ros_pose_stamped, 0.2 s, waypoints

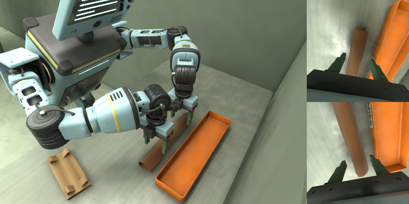R 598 -98 67, 10 -1 -99, 99 1 10, 68. L 596 83 68, 10 0 -99, 99 0 10, 68. Base. Camera 830 -510 667, -41 64 -64, 80 59 8
right_pose: {position: {x: 0.5978, y: -0.0984, z: 0.0669}, orientation: {x: 0.704, y: 0.708, z: 0.032, w: 0.040}}
right_gripper: {position: 0.0680}
left_pose: {position: {x: 0.5959, y: 0.0832, z: 0.0679}, orientation: {x: 0.706, y: 0.706, z: 0.038, w: 0.035}}
left_gripper: {position: 0.0676}
base: {forward: 0.0000, left: 0.0000, turn_left: 0.000}

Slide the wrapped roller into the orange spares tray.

right_pose: {position: {x: 0.6009, y: -0.0981, z: 0.0549}, orientation: {x: 0.701, y: 0.711, z: 0.032, w: 0.040}}
left_pose: {position: {x: 0.5981, y: 0.0831, z: 0.0559}, orientation: {x: 0.706, y: 0.706, z: 0.037, w: 0.035}}
base: {forward: 0.0000, left: -0.0001, turn_left: 0.000}
